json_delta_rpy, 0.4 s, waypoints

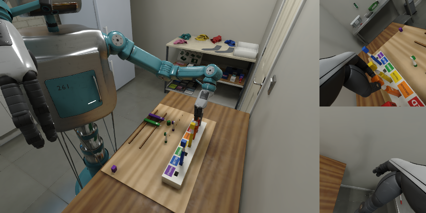R 563 -102 555, 0 0 -100, 100 0 0, 96, tips 15 -12 123, 21 106 124, 4 106 125. L 454 451 207, 1 -2 -100, -49 87 -2, 4, tips 14 -33 123, 16 -59 125, 7 -45 62. Base. Camera 840 -67 732, -64 47 -61, 58 82 3

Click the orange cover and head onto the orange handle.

{"right": {"position": {"x": 1.9, "y": 1.7, "z": -0.7}, "rotation": {"roll": -0.1, "pitch": 0.1, "yaw": 0.0}}, "left": {"position": {"x": -1.4, "y": 1.8, "z": -18.2}, "rotation": {"roll": 0.1, "pitch": 0.8, "yaw": -0.1}, "grip": 0.00, "thumb": {"thumb_x": 5.2, "thumb_y": -35.7, "thumb_z": -17.8}, "index": {"index_x": 7.1, "index_y": 35.5, "index_z": -20.1}, "middle": {"middle_x": 0.0, "middle_y": 0.0, "middle_z": -0.1}}, "base": {"forward": 0.1, "left": 0.1, "turn_left": 0.0}}
